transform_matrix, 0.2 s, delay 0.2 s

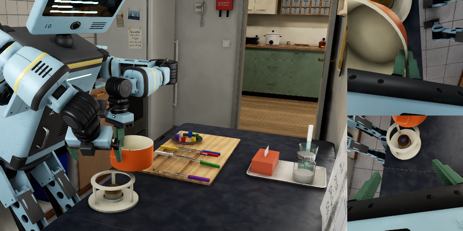R 433 -299 985, -18 59 -79, 95 30 0, 110. L 337 -6 913, -1 1 -100, -92 40 1, 5. Base. Camera 963 -1102 1369, -34 90 -27, 93 36 2
right matrix: -0.235 0.954 -0.184 0.433 0.752 0.298 0.587 -0.299 0.616 -0.001 -0.788 0.985; gripper: 0.110
left matrix: -0.400 -0.916 -0.011 0.337 -0.916 0.400 0.010 -0.006 -0.004 0.014 -1.000 0.913; gripper: 0.005
base: 0.000 0.000 0.000

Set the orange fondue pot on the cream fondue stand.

right matrix: -0.235 0.955 -0.184 0.433 0.752 0.298 0.588 -0.299 0.616 0.000 -0.788 0.985
left matrix: -0.413 -0.911 0.011 0.310 -0.911 0.413 -0.006 -0.092 0.001 -0.012 -1.000 0.920; gripper: 0.000
